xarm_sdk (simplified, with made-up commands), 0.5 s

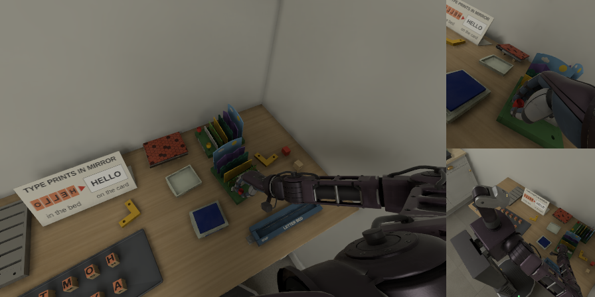R 393 -196 59, 8 35 -93, 95 24 18, 11, tips 12 28 104, 20 50 105, 6 53 105, -8 36 47, -19 35 43. Base. Camera 120 -30 701, 57 -22 -79, -36 -93 0
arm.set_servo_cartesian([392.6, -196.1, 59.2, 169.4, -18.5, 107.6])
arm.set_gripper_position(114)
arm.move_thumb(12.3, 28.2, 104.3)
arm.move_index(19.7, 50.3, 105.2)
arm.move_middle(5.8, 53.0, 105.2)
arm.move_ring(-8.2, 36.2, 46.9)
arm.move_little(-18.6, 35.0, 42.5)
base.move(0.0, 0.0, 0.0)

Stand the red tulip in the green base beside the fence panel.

arm.set_servo_cartesian([392.9, -196.0, 54.9, 169.4, -18.5, 107.6])
arm.set_gripper_position(211)
arm.move_thumb(11.9, 23.0, 104.4)
arm.move_index(20.0, 55.2, 104.9)
arm.move_middle(5.5, 58.6, 105.1)
arm.move_ring(-8.3, 36.4, 46.9)
arm.move_little(-18.3, 35.0, 42.5)
base.move(0.0, 0.2, 0.0)
